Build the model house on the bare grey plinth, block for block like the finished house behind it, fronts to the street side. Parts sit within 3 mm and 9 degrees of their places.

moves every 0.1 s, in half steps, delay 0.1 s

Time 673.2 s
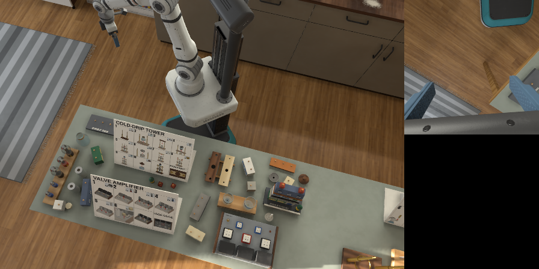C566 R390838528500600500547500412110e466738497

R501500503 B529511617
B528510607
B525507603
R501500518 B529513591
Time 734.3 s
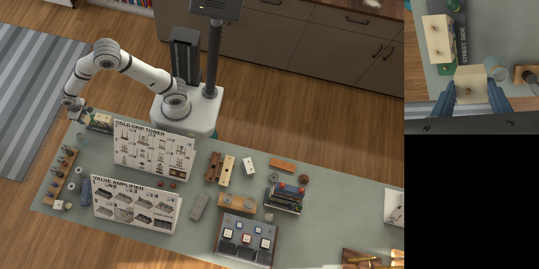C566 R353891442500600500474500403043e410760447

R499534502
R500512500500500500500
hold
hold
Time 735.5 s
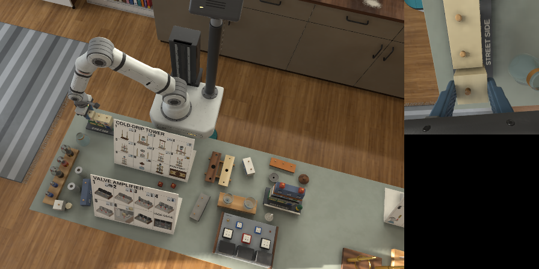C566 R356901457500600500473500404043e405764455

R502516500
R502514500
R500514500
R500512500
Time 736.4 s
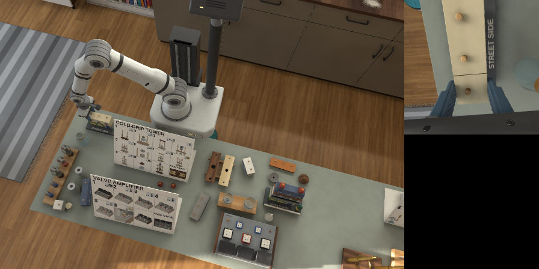C566 R356905457500600500473500404043e403766455

hold
R500500500
hold
hold
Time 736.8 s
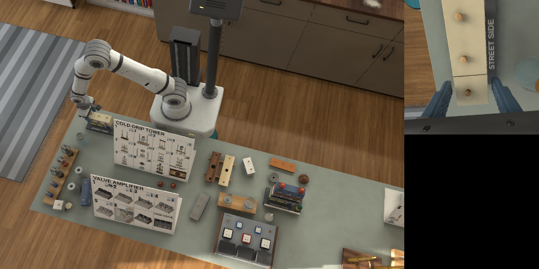C566 R356905457500600500473500404058e403767455

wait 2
R500476500
R500450498500498500500
R507416494500494500500
R516392488500490500503
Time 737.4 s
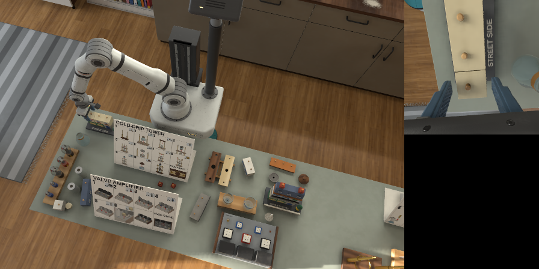C566 R357898456500600500474500403058e409760455

R529382476500486500500
R543384465500484498505
R560396450500482498500
R572408439500482500500
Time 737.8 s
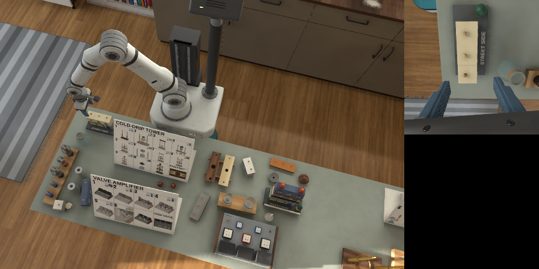C566 R364873451500600500485500401063e430746452

R584424430500480500500
R591438426500480498503
R597450423500478498500
R598458421500478498500
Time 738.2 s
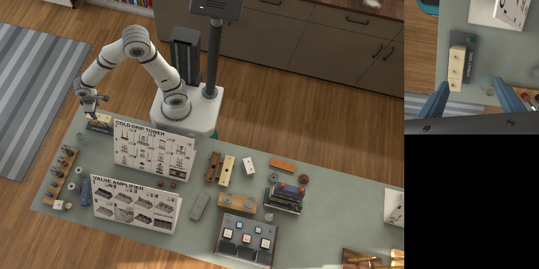C566 R385857434499600500501500400066e454737448

R601468418500476498500
R603476415500476498503
R603484415498474499500
R603488415498474499500
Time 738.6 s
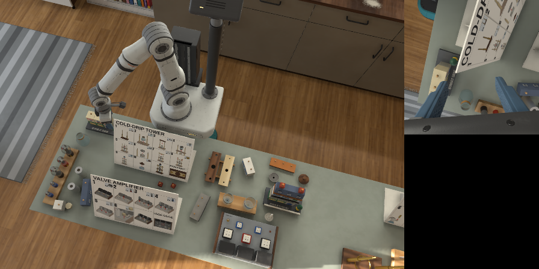C566 R404851419499600501517501401069e471735451

R605492415500474498500
R604496413500474498503
R604500413499472496500
R605502415497472497500
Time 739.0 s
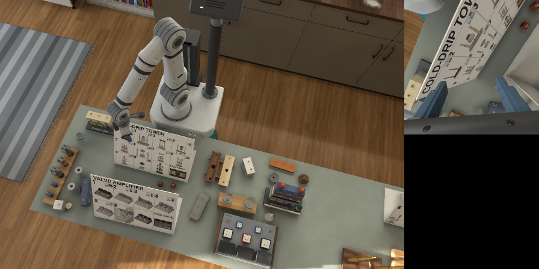C566 R426850401499600501535501406072e477735454

R607506414498472499500
R607510414500474498503
R604512413500474498500
R604516413497474497500
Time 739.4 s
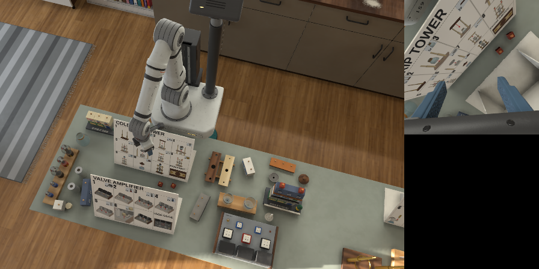C566 R449851384499600501553501415075e475735449

R607522414497474497500
R605526415500474498500
R603532415500474498500
R601540416500476498500
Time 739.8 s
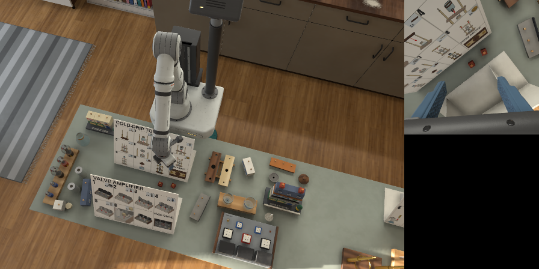C566 R473856364499600501570501429075e475737433

R600550420500476498500
R598558421498478499500
R591570426498478499500
R584582432500480498500
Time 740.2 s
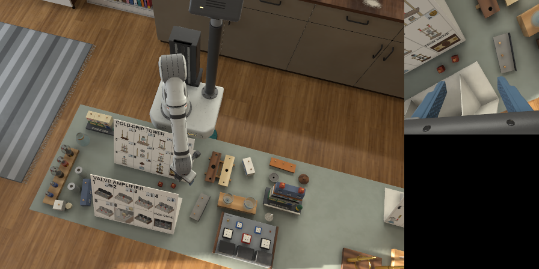C566 R491866350499600500580501440075e483744412

R574598441500482498500
R563608448498482499500
R546616462498484499500
R529618476500486498500
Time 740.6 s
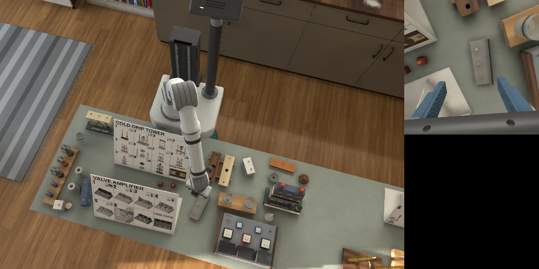C566 R507889338499600500588501452075e493758392

R516598488500490498500
R509568494
R504534499498498499500
hold
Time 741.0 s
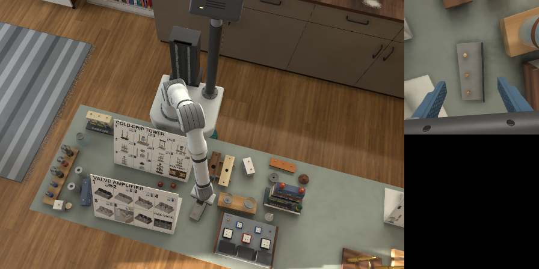C566 R509904336500600500590500456075e496767382

hold
hold
R497516497500500500497
R492534494500502500500
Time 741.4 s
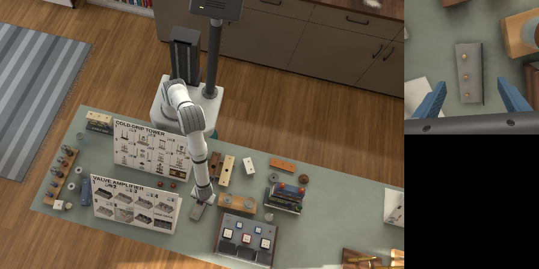C566 R509905336500600500590500457075e496768381

R491558490500504500500
R491572490500504500500
R495572495
R498558499500502500497
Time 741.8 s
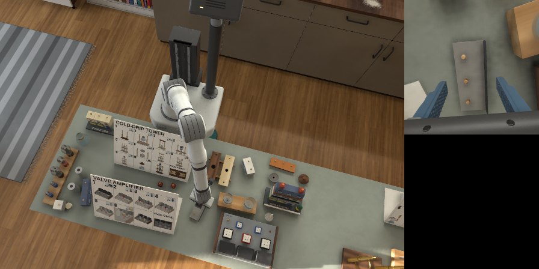C566 R508920334500600500589500454072e497778373

R498540500
R498524500498500500460
R500512500498500500460
R500506502500500500460
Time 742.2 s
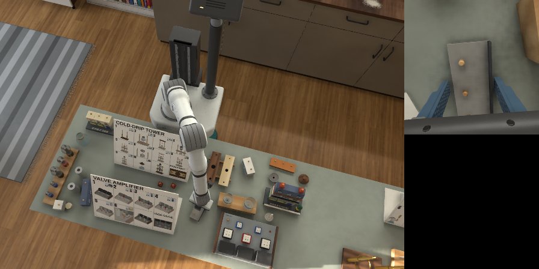C566 R507926334500600500589500454055e498783370

R500504502500500500490
R500504502500500500490
R500504502500500500490
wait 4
R500482500
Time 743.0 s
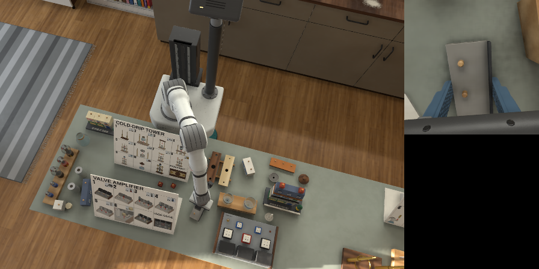C566 R507926334500600500589500454055e498783370

R500456500500502500500
R500416500500506500500
R500388500500508500500
R500374500502510500500
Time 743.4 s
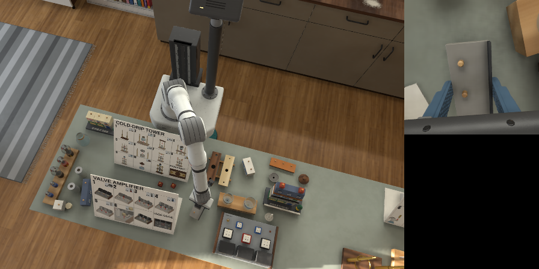C566 R507910334500600499587500451055e496771378

R500370500502512500500
R500370500500514500500
R500370500500514502500
R502370500502516501500
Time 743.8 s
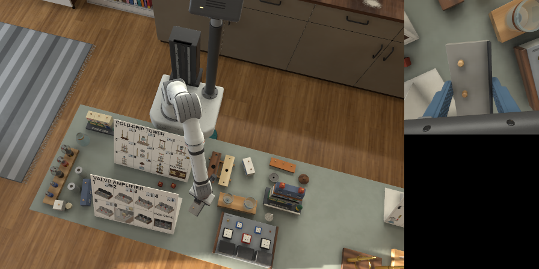C566 R507883334500600499582500443055e491756394

R501368498502518500500
R500368498500518500500
R493372504500518500500
R476384518500518500500
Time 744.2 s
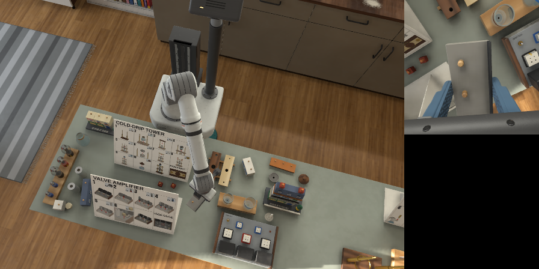C566 R507854334500600500574500432055e487746409

R453400534500518500500
R424436553500520500500
R406474570502520500500
R397498577502520501500
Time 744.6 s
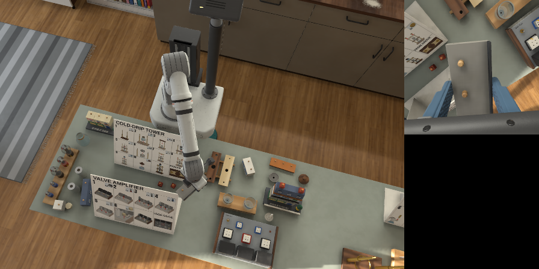C566 R492840345501600500563499422055e480739426

R395508577500522502500
R394512579500522502500
R394512579500522502500
R393512577500522502500
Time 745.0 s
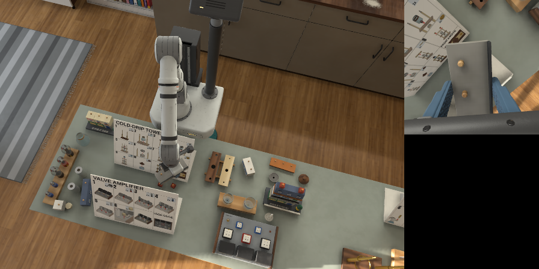C566 R470842361501600500550499413055e475736440

R393512577500522502500
R394512579500522502500
R394512579500522502500
R393512577502520501500
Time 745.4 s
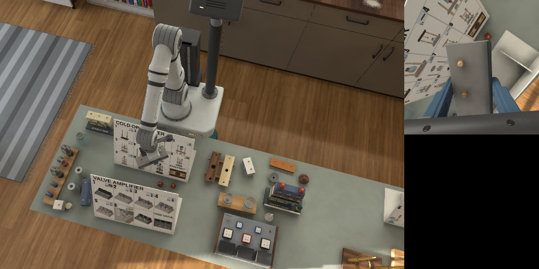C566 R445845380501600499533499405055e475735450

R391512578502520501500
R392512580500522502500
R392512580500522502500
R394512579503520503500
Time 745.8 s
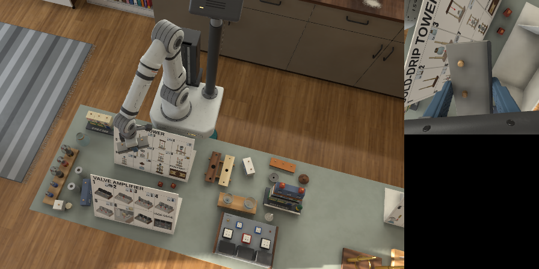C566 R425847394501600499519499402055e474735451

R393512577503520503500
R391512578502520501500
R392512580500520502500
R392514580500520502500
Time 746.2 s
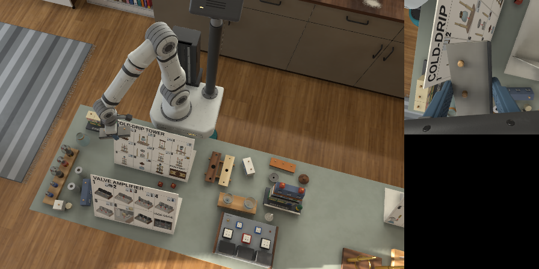C566 R402849410501600499504499400055e466735448

R392514580502518501500
R392514580502518501500
R391518578502518501500
R399534574502516501500
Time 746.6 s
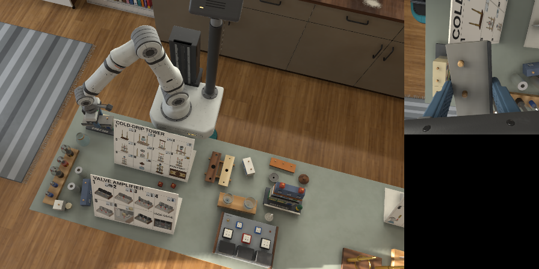C566 R380852427501600499490500400055e451738446

R409558567500514502500
R435590547500514502500
R462616528500512502500
R484626512500512502500
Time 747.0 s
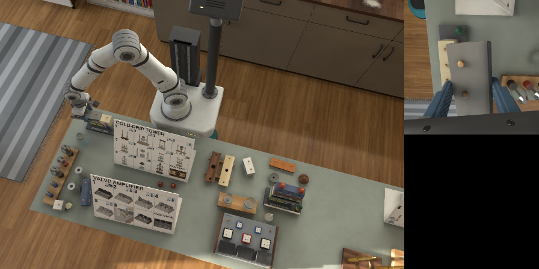C566 R366869437501600499480500402055e431746447

R495620503500510502500
R500596500500508502500
R501566498
R502532500
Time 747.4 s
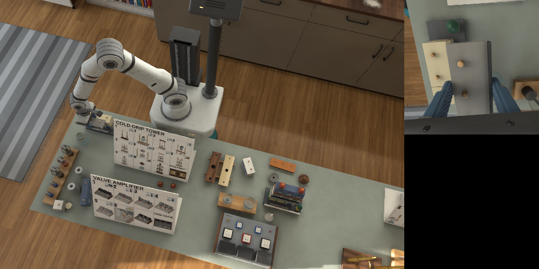C566 R365890437500600500474500403055e417755445

R500510500
hold
hold
R505500513
R509502529
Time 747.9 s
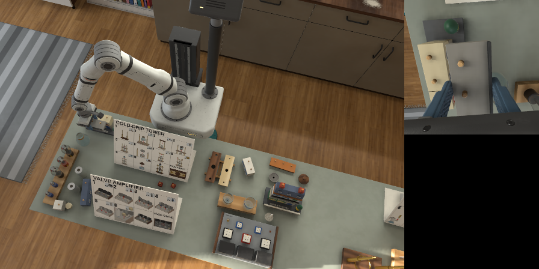C566 R365891438500600500474500403055e416755445

R514506548500502500500
R517510560
R515518552
R511524538
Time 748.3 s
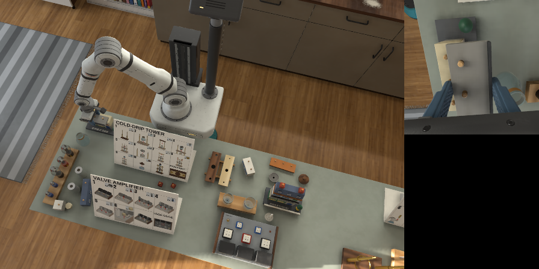C566 R368893448500600499473499404055e415755451

R505524519
R501520506
R500516502
R500514500
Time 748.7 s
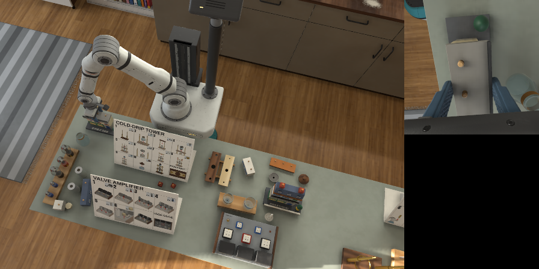C566 R369898452500600500474500404055e412758453

R500512500
R500512498
hold
hold
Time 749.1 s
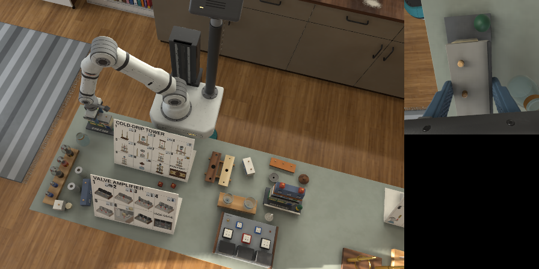C566 R369900452500600500473500404055e410759452

R500504500500500502514
hold
hold
hold
